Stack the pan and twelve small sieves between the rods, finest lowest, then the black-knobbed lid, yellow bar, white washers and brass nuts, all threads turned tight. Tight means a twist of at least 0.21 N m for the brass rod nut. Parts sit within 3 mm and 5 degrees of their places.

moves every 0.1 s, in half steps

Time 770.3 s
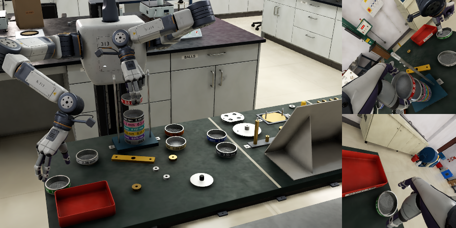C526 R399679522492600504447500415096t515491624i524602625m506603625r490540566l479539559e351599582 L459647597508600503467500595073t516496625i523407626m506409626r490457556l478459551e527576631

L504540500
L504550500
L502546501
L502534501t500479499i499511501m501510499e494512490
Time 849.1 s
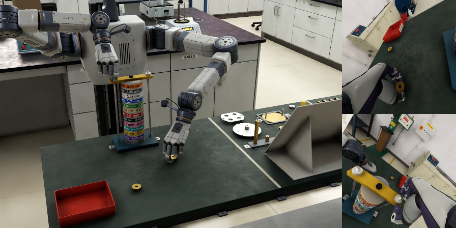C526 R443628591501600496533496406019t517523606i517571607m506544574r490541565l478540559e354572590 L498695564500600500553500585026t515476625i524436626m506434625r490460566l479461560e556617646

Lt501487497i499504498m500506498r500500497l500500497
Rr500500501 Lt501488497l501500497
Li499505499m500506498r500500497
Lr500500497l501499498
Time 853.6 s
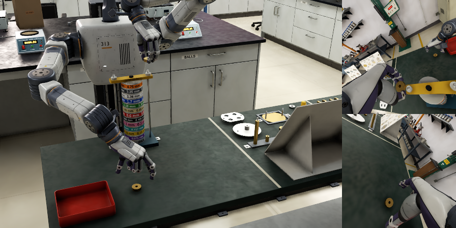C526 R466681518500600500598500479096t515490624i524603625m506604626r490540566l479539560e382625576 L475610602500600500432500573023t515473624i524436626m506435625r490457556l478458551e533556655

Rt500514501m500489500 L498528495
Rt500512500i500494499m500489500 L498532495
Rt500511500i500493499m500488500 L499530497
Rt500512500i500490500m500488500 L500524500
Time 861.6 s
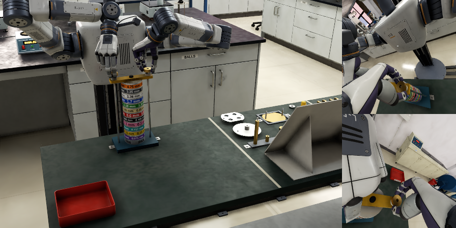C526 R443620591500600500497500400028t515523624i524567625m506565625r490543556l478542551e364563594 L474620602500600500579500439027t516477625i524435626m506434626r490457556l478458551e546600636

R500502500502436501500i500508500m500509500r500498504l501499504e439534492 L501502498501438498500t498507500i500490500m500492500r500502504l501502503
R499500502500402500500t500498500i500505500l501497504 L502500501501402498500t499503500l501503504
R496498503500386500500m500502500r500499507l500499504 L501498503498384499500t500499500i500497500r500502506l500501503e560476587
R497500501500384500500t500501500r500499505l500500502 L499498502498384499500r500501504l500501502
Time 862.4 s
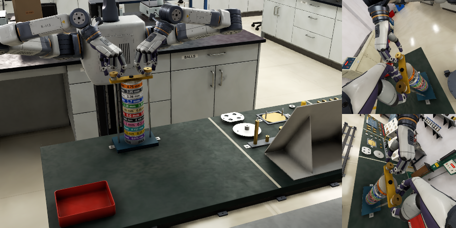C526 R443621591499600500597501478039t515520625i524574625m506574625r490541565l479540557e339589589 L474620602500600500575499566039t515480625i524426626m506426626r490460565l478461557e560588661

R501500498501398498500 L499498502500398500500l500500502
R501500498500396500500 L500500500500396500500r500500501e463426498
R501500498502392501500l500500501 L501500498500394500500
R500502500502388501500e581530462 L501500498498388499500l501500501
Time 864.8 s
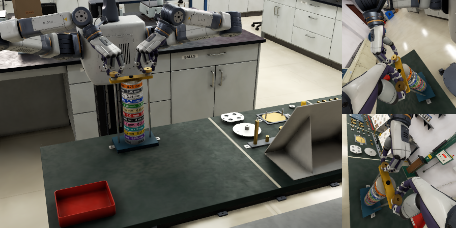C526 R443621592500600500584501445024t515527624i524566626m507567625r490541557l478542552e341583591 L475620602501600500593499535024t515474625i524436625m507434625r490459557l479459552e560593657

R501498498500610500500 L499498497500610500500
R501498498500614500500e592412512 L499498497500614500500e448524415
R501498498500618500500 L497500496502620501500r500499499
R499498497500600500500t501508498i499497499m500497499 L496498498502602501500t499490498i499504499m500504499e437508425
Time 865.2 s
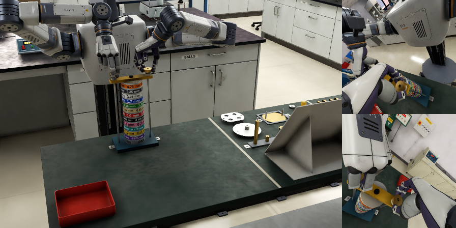C526 R444621592501600500517500401024t515527624i524566625m507567625r490542556l478542551e358566593 L475620602500600499590500456024t516473625i524435625m507434626r490458556l478458551e550600640

R499498497499552502500t500502500i500499500m500499500 Lt500499500i500501500m500501500r500501500
R498500499501512503500t501499500i500502500m500502500 L496500500502510496500t500502500i500499500m500498500r500501501
R498500499502492501500t501498500i500505500m500504500 L496500500500492496500t499504500i500497500m500496500
R498500499502470501500t501495500i500508500m500507500r500499502l500499501 L496500498499472497500t499507499i500492499m500492499r500500502l500501501
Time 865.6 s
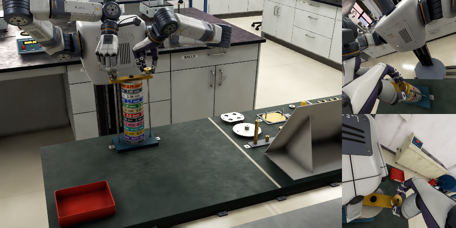C526 R444620591500600500497500400029t515524624i524568625m507568625r490542556l478542551e364562594 L474620602500600500579500439029t516477625i524434626m507432626r490459557l478458551e546599636

R500502500502432501500t500495500m500505500r500499504e433538492 L498500499500432500500i500492500l500500503
R499502502500402500500t500497500i500503500l501498505 L502500501500400500500t499503499i500495500m500497500r500501506l500501503
R499500502500388500500r500499506l501499503 L501500503500388500500t499500500l501503504e556474585
R497500501500390500500 L499500502500390500500t500498500r500500503l501502505
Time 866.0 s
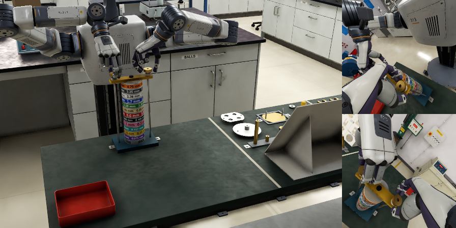C526 R444621591499600500555501417039t515520624i524574625m507573625r490541561l478539555e349574592 L474620602501600500600499496040t515482624i524427625m507426626r490460562l478460555e556597649

R498500499501394498500r500499505l500500502 L500500500500394500500r500500502
R499500497501396498500r500500502e455570491 L500500500500398500500t500499500r500500502l500499503
R501500498501398498500r500500502 L500500500499398502500r500500502
R500500500501400498500l500500502 L499500502497400501500r500500502l500500501e493438537
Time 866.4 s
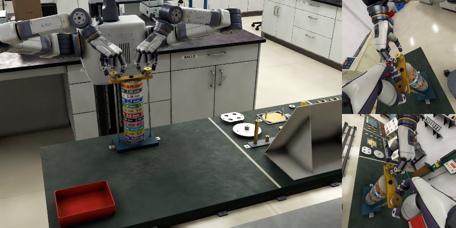C526 R443620591499600499597501477039t515520624i524573625m507573625r490540566l478539557e339588590 L474620602500600501575499566039t515480624i524427625m507427626r490460565l479461559e560588661

R500502500501398498500 L499500502498398499500
R501502498500398500500 L500498500500400500500
R499502497502396501500l501500502e560532465 L501498498500396500500
R501500498502390501500 L501500498500390500500
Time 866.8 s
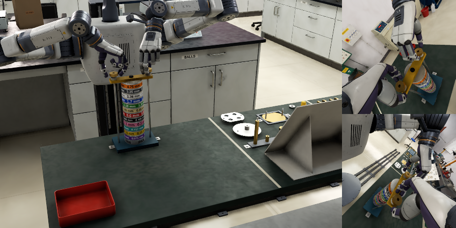C526 R443621591500600500587501549039t515520624i524573625m507573625r490540566l478539559e347598583 L474620602500600501512499599039t515480624i524427625m507427626r490460566l478461560e554573662

R500500500500388500500t500505500i500495500m500495500 L500500500501386498500t500495500i500505500m499506500e408410460
R502502501500384500500 L498500499501384498500
R500500500500402500500t500505500i500495500m500495500e590506480 L498498499499402497500t500495500i500505500m500506500
R500500500500444500500t500504500i500495500m500495500 L500500500499444497500t500496500i500505500
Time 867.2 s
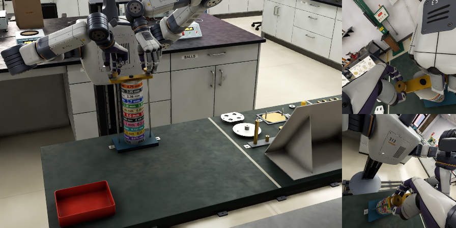C526 R443621591501600501527499596029t515524624i524569625m507569625r490540566l479539560e366602577 L474620602499600500438500579029t515476624i524431625m506431626r490460566l478461560e535558654

Rt500504500i500495500m500498500 Lt500496500i500505500m500501499
Rt500504500i500499500m500501500 Lt500501500i500506500
Rt500503499i500499499m500499499 Lt500498499i499502499m500503499
R500500500499518502500t500508498i499497499m500495499r500500498l500500498 L500502500502518501500t500492498i499505498m500506499r500500498l501500498
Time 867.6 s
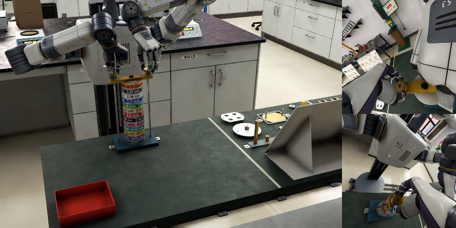C526 R443620591501600500519500598026t515526625i524567625m507568625r490540566l479539560e368601577 L475620602500600499432501573027t515475624i524434626m506432625r490460566l478461560e532556653

R502500501499562502500t501510498i499495499r500500497 L499502502502562501500t501486497i499506498m500507498r500500497e557532525
R502500501500602500500t501509498i499495499m499494499l500500497 L499500502502602501500t501487497l501500497
R500500500500618500500t501510498i499494499m499494498r500500497e395480533 L498500504500616500500i499506498m500506498r500500497
R501500498501618498500t501511497r500500497l501500498 L499500502499618502500t501487497i498508498m500508498r500500497l501500497
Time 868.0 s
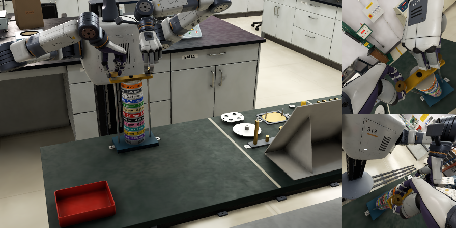C526 R443621591499600500573501569024t515527624i524566625m506567625r491540563l479539557e353599581 L474620602500600501486499599024t515473624i524434625m506434625r490460563l479461557e548568659

R501500498501610498500t501512497l501501498 L499500502499610502500r500500497e570584534
R501498498501604498500t501513496i499494498m500494498r500500497l501501498 L500500500499604502500i499508498m500508497r500500497l500500498
R500498500500600500500l500500498 L500500500500602500500r500499497l500500498
R500500500500600500500t500513496r499500497l500500498e479446530 L500500500502602501500
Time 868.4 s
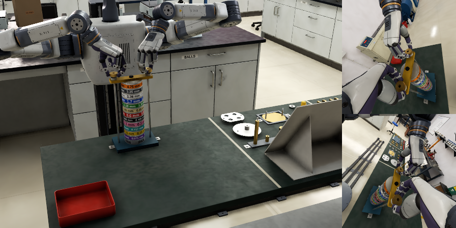C526 R444621591499600500600501499024t516527624i524565625m506566625r491540560l479540554e340592588 L474620602501600500560499580024t515473624i524435625m506434625r490460559l479461554e560584663

R500498500498602499500l500500498 L500500500502602501500r500499498l500499498
R500498500498602499500 L500500500499602502500e492546454
R501498498501604498500r500501498l500501498 L498500499499604502500
R501498498501610498500e568416511 L498500499500610500500t501486496i499507498m500506498r499499499l500499499
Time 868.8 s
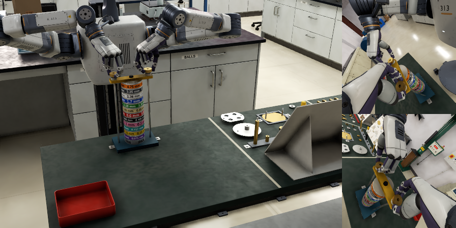C526 R444621592500600500573500431024t515527624i524565625m506566625r490540558l479541552e343578592 L475620602500600500598500518024t515474624i524435625m506435625r490459557l479460552e558595654

R501498498500614500500 L498500499500614500500
R501498498500618500500r500502499l500501499e607414517 L498500499500618500500e438518414
R498498499500604500500t501509498i499497499m500496498r500501500 L498500499500604500500t500490498i499504499m500504499
R498498499499556502500t501502500i500499500m500499500r500499500l500500501 L498500499501556498500t500498500i500501500m500501500
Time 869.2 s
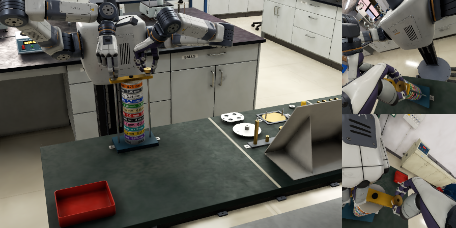C526 R444621591501600500502500400024t514526624i524565625m506566625r490542556l478542551e362562595 L475620602499600500582501443024t516474624i524435625m506435625r490458556l478459551e547599637

R498500499501514503500t501499500i500502500m500502500l500499501 L498500499501514498500t500502500i500499500m500498500
R498500499502492501500t501497500i500504500m500504500r500499500 L497500501499492497500t499503500i500497500m500496500
R499500502502474501500t500495500i500507500m500507500r500500501 L498500499499474497500t499506500i500493500m500493500r500501501l500501501
R500502500502436501500t500495500i500507500r500499503l500500503 L500502500501436498500t499505500i500493500m500494500r500500503l500501504e538488545
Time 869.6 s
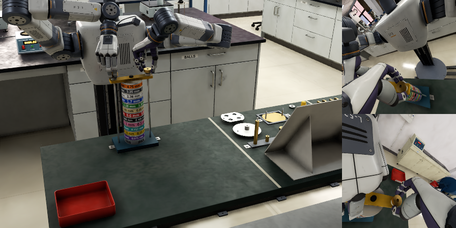C526 R444621591500600500503500400032t515523624i524569625m506570625r490540557l478541552e363562595 L474620602500600500582500443032t516478625i524431625m506431625r490459557l478459551e547599637

R500502500500404500500t500497500r500500505l500499504e409562487 L500500500500402500500t499503500m500496500r500501504l500501503
R497500501499390497500r500500504l500499502 L500500500500388500500t499500500r500501507l501501506
R496498503501390498500r500500502l501498503 L499498502500390500500l501501504
R498500499500394500500r500501504l501499504e435576493 L500500500497394501500r500500504l501500504e534462577
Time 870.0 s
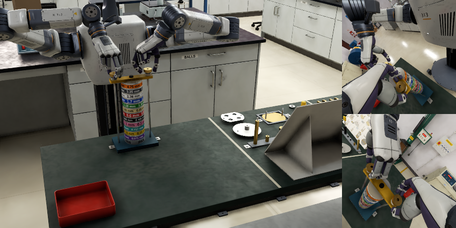C526 R443621592499600500569501428039t515520624i524574625m506573625r490540561l478540555e344577592 L474620602501600501599499514039t515481625i524426625m506427625r490460564l479461558e558595652

R501500498500396500500 L503500499497396501500r500500502
R502500501501398498500r500501503 L502500501499400502500l500500501
R500500500501398498500r500500502l500500501 L499500502500400500500r500500501e494440535
R499502497501400498500 L500500500498400499500
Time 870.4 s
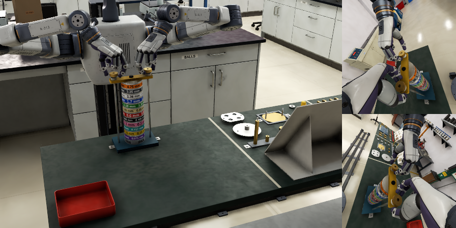C526 R443621591499600499600501494039t515520624i524574625m506573625r490541565l479539559e340590589 L474621602500600501564499577039t515480625i524426625m506427625r490460566l479461559e560585663

R499500497501400498500 L498498499498398499500
R501500498501398498500e557534466 L500500500500396500500e448420483
R503500499500392500500 L501500498500390500500
R502502501500386500500t500505500i500496500m500495500 L500500500500386500500t500494500i500505500m500505500e408410461
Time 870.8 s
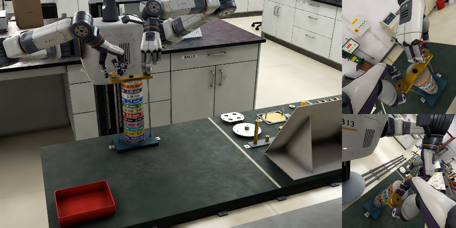C526 R443620591500600500577500564039t515520624i524574625m506573625r490540566l478539559e351598582 L474621602499600500493499600039t515480625i524426625m506427625r490460566l478461559e550568661

R500502500500384500500 L498500499501384498500
R500500500499398502500t500505500m500495500e596506478 L498498499499398497500t500494500i500505500m500505500
R500500500499440502500t500504500i500497501m500495500 L500498500499440497500t500495500i500505500m500505500
R502500501499478502500t500504500i500497501m500499500 Lt500495500i500505500m500501500
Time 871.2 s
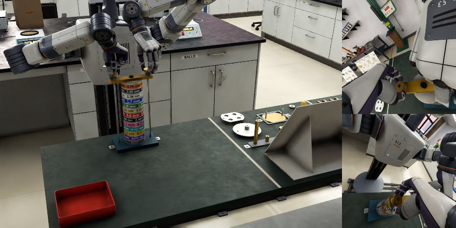C526 R444621591501600500520500598029t515525624i524569625m506568626r490540566l478539559e368601577 L474620602500600499433500574027t515474625i524433625m506432626r490460566l478461559e532556654

Rt500504500i500496500 Lt500500499i500505500
Rt500499500i500493499 Lt500495499i499502500m500503499
R500500500499514502500t500504499i499497499m500496499 L500502500503514499500t500490498i499504499m500507498r500500498l501500498
R499500502499558502500t501509498i499495499m500493498r500500497l501501498 L499502502502558501500t501486497i498506498m499508498r500500497
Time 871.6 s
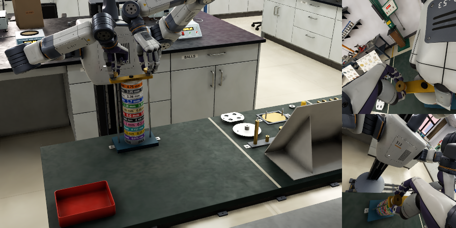C526 R444621591500600500522500598026t515526624i524567626m506568626r490540566l478539559e368601577 L474620602500600500434500576025t515473625i524434626m507432626r490460565l479461559e533556654

R498500499500598500500t501512497m500493498e407488521 L499500502502598501500t500489497m499506498l501500497e590558539
R500500500501614498500t502513497i499494499m500493498l501500497 L499500502500612500500t500489497m500507498r500500497
R500500500501614498500t502514496i499493498m500492497r500500497l500500498 L500500500499614502500t499487496i499506498m500507497r500500497l501500497
R500500500501608498500l500500498e421468539 L500500500499608502500i500507498m500508497e574584536
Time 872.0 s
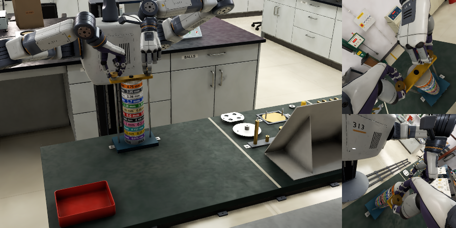C526 R444621591499600500583500556024t515528624i524566626m506567625r491540563l479540556e349598582 L474621602501600501503499600023t516472624i523435625m506433625r490460562l479461556e551571661

R500498500500604500500r499500497l500500498 L500500500499604502500r500500497l500500498
R498498499498600499500r499500497l500501498 L500500500499600502500t499486496m500507498l500500498
R498498499499600497500 L501500498499598502500
R500498500501600498500r500501497l500501498e491440527 L501500498500600500500i499505499r500499498l500499498e509554473
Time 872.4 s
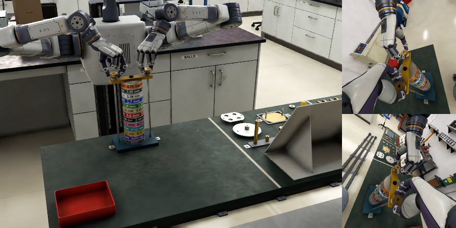C526 R443621591499600500599501486024t515528624i524566625m507567625r490540559l478541554e339589590 L474621603500600500569500572022t516472624i524436625m506433625r490460559l479461553e560586663

R500498500501602498500 L499500497500602500500
R500498500500604500500 L499500497500604500500
R500498500500608500500t502513497r500501499l500501498e564418511 L499500497502610501500t498486496r500499499l500499499e469536427
R500498500500612500500 L497500496502614501500
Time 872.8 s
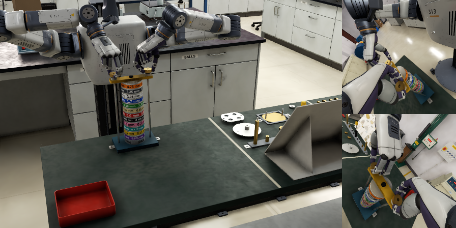C526 R444621591500600501563500422024t515528624i524566625m507567625r490541557l478541552e346574593 L475621603500600500600500505022t516472624i524436625m506434625r490459557l479460552e557595652

R500498500500616500500e605412518 L496498498500616500500
R500498500499614502500t502511497i499495498m499494498r500501499 L496500498500614500500t498488497i499504499m500505498r500499499l500499500
R500498500499574502500t501504499i500498499m500498499 L495500497501574498500t499495499i500501499m500502499r500499500
R500500500499526502500t500499500i500501500m500501500r500499500l500500501 L495500497501526498500t500501500i500499500m500499500r500501500l500501500e479496479
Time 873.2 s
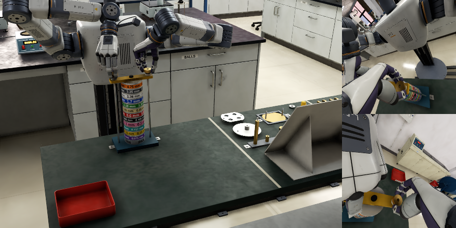C526 R444621591500600499495499400025t514527624i524566625m506567625r490543556l478542551e364560596 L475621602499600500578501438023t517473624i524436625m506434625r490458556l478458551e546600636

R498500499502496501500t501497500i500504501m501503500r500499501 L494500499501496498500t499503500i500497500m500497500l500501500
R497500501502482501500t501496500i500506501m500505500 L496500500501484498500t498505500i500495500m500495500r500501500
R498500499502448501500t501494500i500507500m500506500r500500503l501498502 L498500499501450498500t498506500i500491500m500493500r500500503l501501502
R500500500500410500500t500496500i500504500m500504500r500499503l500499503e415556487 L500500500499410497500t498505499i500494500m500495500r500501504l501501505e552484566
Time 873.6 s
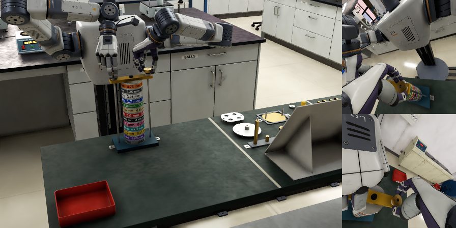C526 R444621591500600500511500401035t515522624i524572626m506572625r490541558l478541552e360563595 L474621602500600500587500450034t516478625i524430625m506429625r491459557l478460552e549599639

R499500502500392500500i499502500l501498505 L501500503501390498500t499502500r500500507l500500504
R498500504500388500500r500499506l500499503 L501498503500388500500t499500500l500500503e551470587
R498500499500392500500 L500500500500392500500l500500502
R499500497501396498500l500500502e446574492 L500500500500396500500r500500502
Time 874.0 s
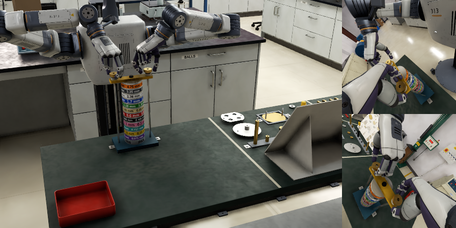C526 R444621592499600500578501437039t515520624i524574626m507574625r490540564l478539556e342579592 L474621602501600501596499526039t515481624i524427625m506426625r491460564l478460557e559593655

R499500497501398498500r500500502 L500500500497396501500l500500502
R498500499501398498500 L499498502497398501500r499500502
R500500500501400498500l501500502 L499498502498400499500e483432525
R501502498501400498500 L500500500500400500500l501500501
